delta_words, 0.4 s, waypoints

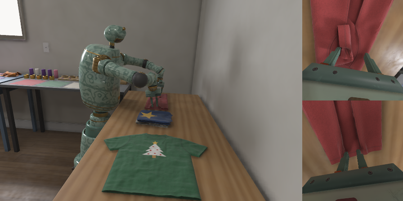R 51 470 1375, 17 99 -1, 98 -17 -8, 24. L 67 465 1686, -13 99 0, -99 -13 6, 73. Base. Camera 501, 1 30 95, 100 -5 0

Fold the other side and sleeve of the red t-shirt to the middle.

R left 19 up 26 away 8 tipaway 1 tipleft 9 open 3 L left 61 down 1 away 3 tipaway 0 B500500500
